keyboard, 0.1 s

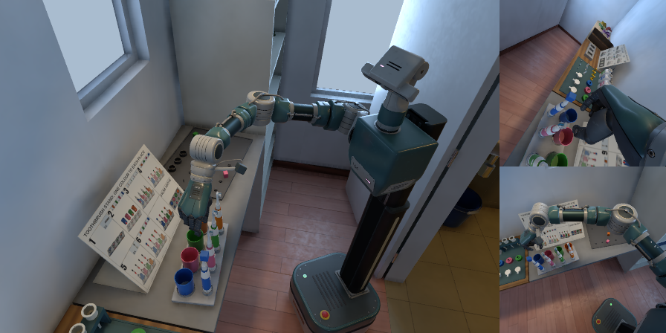R -117 735 569, -2 100 0, -26 -1 -96, 19, tips 15 23 124, 15 71 125, 6 43 74, -10 40 66, -21 39 60. Base. Camera 1002, 2 66 75, 100 -2 0

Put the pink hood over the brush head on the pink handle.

> a5 f8 w23 e3
